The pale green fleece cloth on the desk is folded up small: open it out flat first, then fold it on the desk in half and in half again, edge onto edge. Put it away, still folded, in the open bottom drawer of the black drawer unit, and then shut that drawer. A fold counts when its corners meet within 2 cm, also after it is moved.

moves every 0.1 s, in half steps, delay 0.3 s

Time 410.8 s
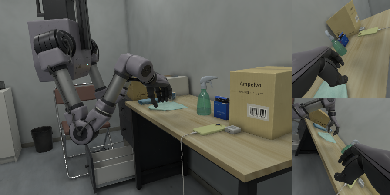C511 R508551488514596524547472584032t515523624i523570625m505570625r487571622l467571610e436568457 L519557577511599493405512529033t515477625i523429625m505430625r487429622l467429610e436569574

hold
hold
hold
hold
B501503504
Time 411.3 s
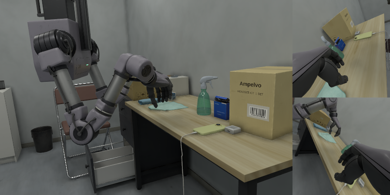C511 R508551488514596524547472584032t515523624i523570625m505570625r487571622l467571610e436568457 L520557573512599492408514536033t515477625i523429625m505430625r487429622l467429610e439568571

B503510515
L501498503 B506521531
B509532546
B511541558
B513546567
B513548570
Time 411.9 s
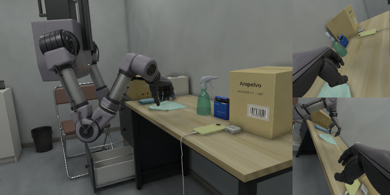C511 R512551499512596525542473586032t515523624i523570625m505570625r487571622l467571610e440568462 L519557585512599492406514530033t515477625i523429625m505430625r487429622l467429610e438568576

B513549571
B511545565
B510539558
B508530545
B506520530
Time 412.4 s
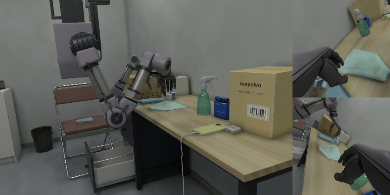C511 R521551553506596527520472594032t515523624i523570625m505570625r487571622l467571610e460568497 L507556638514599495401514506033t515477625i523429625m505430625r487429622l467429610e431568608

B503509514
hold
hold
hold
hold
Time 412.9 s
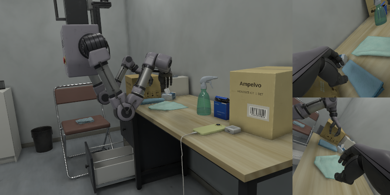C511 R520551580502596528508472596032t515523624i523570625m505570625r487571622l467571610e467568521 L496556662514599497401514494033t515477625i523429625m505430625r487429622l467429610e422568625

hold
hold
hold
R508502506500498500500 L509502495500508500500
R517506515497496501500 L519502491500518500500
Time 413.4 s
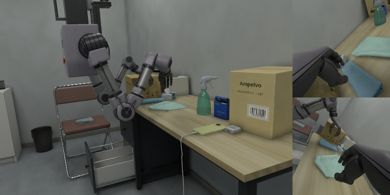C511 R520551578502596528508472596032t515523624i523570625m505570625r487571622l467571610e467568520 L496556661514599497401514494033t515477625i523429625m505430625r487429622l467429610e423568625

R527508522496494503500 L531502486498528499500
R532510526496492503500 L537502482498534499500
R534512527496490503500 L540504481498536499500
R534512527495490502500 L539506478496536498500
R535512525496490500500 L539506478496536498500
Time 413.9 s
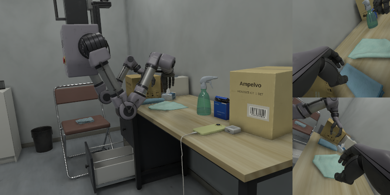C511 R524552581500597526505474596032t515523624i523570625m505570625r487571622l467571610e469567525 L501557658514599495401514509033t515477625i523429625m505430625r487429622l467429610e425568627

R536512528497490501500 L541504479498536499500
R534512527496492503500 L541504479498536499500
R536512528495492502500 L541504479496538498500
R534510527495492502500 L540504481496536498500
R534512527496490503500 L540504481498536499500
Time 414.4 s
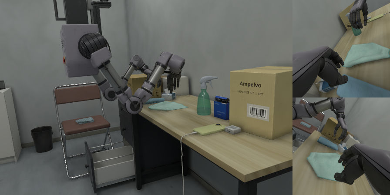C511 R533556589496597522497477597032t515523624i523570625m505570625r487571622l467571610e477563535 L511558652511599489410515541033t515477625i523429625m505430625r487429622l467429610e432564634

R535512525497490501500 L541504477498538499500
R535512525497492501500 L540504477498536499500
R527508522497494501500 L532504484498528499500
R519506516497494501500 L523504489498522499500
R509504509 L512502493
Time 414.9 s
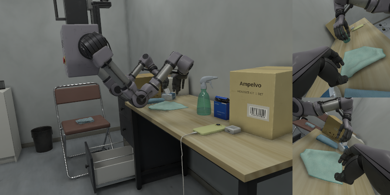C511 R542559595492598518489481598032t515523624i523570625m505570625r487571622l467571610e484556543 L522560647507598484429516569033t515477625i523429625m505430625r487429622l467429610e443557638

R504502502
L498500499500500500500
hold
R501502503t500502500i500499500m500498500r500498500l500498500 L504504502t500498500i500501500m500501500r500502500l500502500
R510516511495496497500t500503500m500499500 L518518500504506500500t501496499
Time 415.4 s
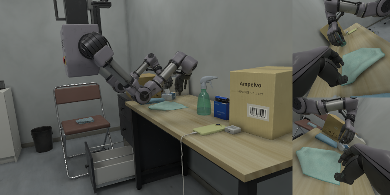C511 R546560598490598516486483597032t515523624i523570625m505570625r487571622l467571610e488552547 L526560644505598482439517577033t515477625i523429625m505430625r487429622l467429610e449552638

R518534522491492496500t500508499i500496500m500498500 L533534496510514502500t501491499i500503500
R530552534486488493500t500501500i500500501m500500501 L552552493515520505500t500499500i500502500m500501500
R536566541482486492500t500499500i500499500m500499500 L561566493519524507500t500496500
R532566539482486492500 L556566493518524504500t500504500
R523562531486488493500 L545560493516520503500t500503500
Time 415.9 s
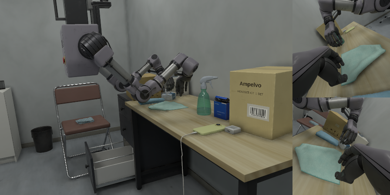C511 R548565601492599512482487598025t515528624i522568625m505569625r487569622l467569610e489551550 L531566644502599486444513582026t515472624i522431625m505431625r487431622l467431610e452550637

R513554519492492494500 L527554495510512502500
R507542508 L512542499504504500500
R501534503 L503534499
R500524500 L500524500
R500514500 L500514500
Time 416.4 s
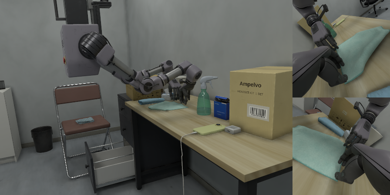C511 R555581609497600499472500596027t515526624i522568625m505568625r487569622l467569610e492542559 L542581643497600498458500591028t515475624i522432625m505431625r487431622l467431610e464537635

Ri500501500
Rm500501500
Li500499501
Rt499501500i500499500m500499500r500498500l500498500 Lt499499501i500500501m500501501r500502500l500502500
R497508501499500502500t499504500i500496500m500496500r500495500l501495500 L499510497t499496500i500504500m500504500r500505500l501505500
R495512502l501495500 L498512495i500505500l501505500
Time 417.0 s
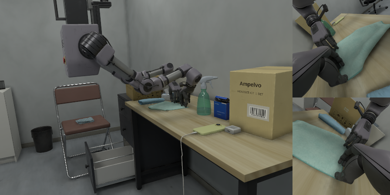C511 R555585609497600499472500596027t516526624i522568625m505568625r487569622l467569610e492542559 L542585643497600499459500591028t516475624i522432625m505432625r487431622l467431610e464537635

R494512504i500496500m500496500r500495500l501494500 L498514495t500494500i500505500m500505500r500505500l501506500
R492512503t500502500i500496500m500496500r500495500l501494500 L496514494i500504500r500505500l501506500
R493512506t500499500m500496501r500495500l501494500 L496514494t500495500i500504500m500504501r500505500l501506500
R493512506i500496501m500496501r500495500l501494500 L497514492t500499499i500505500m500504500r500505500l501506500
R491512505t500501500i500496501m500496501r500495500l501494500 L495514491499500502500m500505500r500505500l501506500
R491512505i500496500m500495500r500495500l501494500 L495514491i500504500m500505500r500505500l501506500
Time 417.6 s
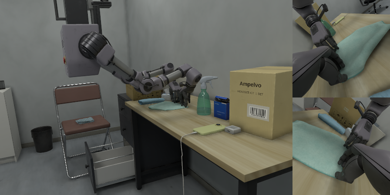C511 R555585610497600499472501596021t515527625i522563625m505563625r488563622l469562610e492542560 L543585642498600499458500591020t515472625i522438625m505437625r488437622l469438610e464537635

R491512505i499495500m500495500r500494500l501494500 L497514492i500504500r500505500l501507499
R492512503i500495500m500495500r501494500l501494499 L496512494i500503500m500504500r500505500l501507499
R493512501i500495500m500495500r501494500l501495499 L494512495i500503501m500504501r500505500
Ri499495499m500495500r501494500 Li500503501r500505500
Ri499494499m500495500 Li500503500m500504500r500505500
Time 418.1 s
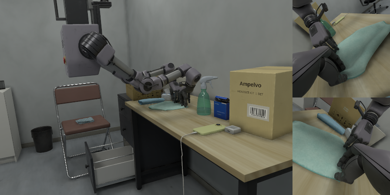C511 R555585612497600499472501596017t515524625i521556625m505556625r489555622l471553610e492541561 L544585641497600499459500591013t515473624i521446625m505445625r489445622l471447610e465537634

Rm500495500 Li500504499m500505500
Rt500507499i500498499m500499499 Lt501493499i500502499m500501499
Rt501513498i500497499m500498499 Lt501488498i500505498m500502499
Rt501518496i500495498m500496498 Lt502483496i499507497m500503498
Rt501518495i499493497m500495498
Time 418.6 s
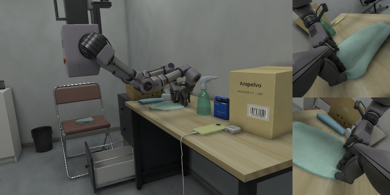C511 R555585612497600499472500596011t515524625i521550626m505551626r489547622l472548609e492541561 L544585640498600499459500591008t515472624i521451625m505449625r489452622l472452609e465537633

Rm500495498
Rt501513496 L493512501t501487496m500504499
R494510495 L491510500499498502500i499508497
R488496492503500504500 L485496500496496500500
R481478489508500506500 L477480498492494498500
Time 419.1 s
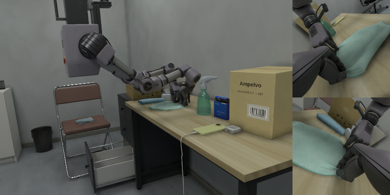C511 R555585613497600499472500596000t515534623i521549625m505549625r489547622l472548609e492541561 L544585640498600499459500591001t515467624i521451625m505449624r489453622l472452609e465537633

R475452486514502507500i499492497 L469454495485492495500t502487496m500504498
R474434486519504507500m500496498 L468434494481492493500
R471426486521504507500 L465426495480490491500i499509496m500504498
R469428486523504508500 L461426493479490493500
R464430483523504508500 L456430490477490492500
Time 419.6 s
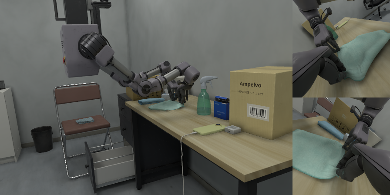C511 R550578611494600507473492596000t515535623i521549625m505549625r489547622l472548609e490545559 L539578639501600491454508589000t514466624i521451625m505450625r489453622l472452609e461542633

R461432480522504510500i499492497 L454432490477490492500
R451432477520502509500 L445432485479492493500
R442432473519500507500 L439432480481496493500
R431434468517500506500t501512497m500496499 L428434475484500492500
R424442464514500507500i499492497 L420442472486502493500
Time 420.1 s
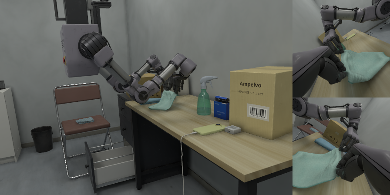C511 R541559607488596526477472593000t515535623i521549625m505549625r489547622l472548609e486552551 L529559636511596474448528581000t514465623i521451625m505450625r489453622l472452609e451552635

R420442463514498507500t501513496m500495498 L417442470485502495500
R418444462514498507500i499491496 L415444469485502495500
R422446464514498507500t502514496m500494498 L420446469486502493500
R422446464514498507500i499490496 L420446469486500493500
R431454468513498506500i499490496 L430454474486500496500
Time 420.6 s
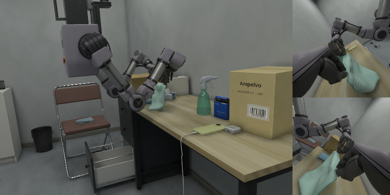C511 R522542599484590540479458588000t515535624i521549625m505548625r489547622l472548609e480560539 L509542628517591461450542576000t514465623i521451625m505450625r489453622l472452609e438560637

R447464475511500505500 L445464481488502497500
R471480486507500503500 L470478488
R490492498
R500498500 L501498498
hold
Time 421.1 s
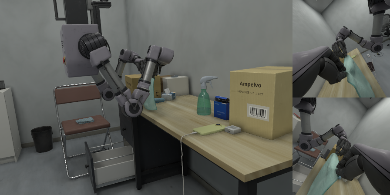C511 R505530591481585549480448583000t515536624i521549625m505548626r489547622l472548609e477564522 L492530621522585453453552571000t514465623i521451625m505450625r489453622l472452609e425565645

hold
hold
hold
hold
hold
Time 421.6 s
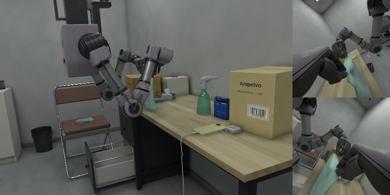C511 R504530591480585550480447583000t515536624i521549625m505548626r489547622l472548609e477564520 L492530621522585452453552571000t514465623i521451625m505450625r489453622l472452609e424565646

hold
hold
hold
hold
hold
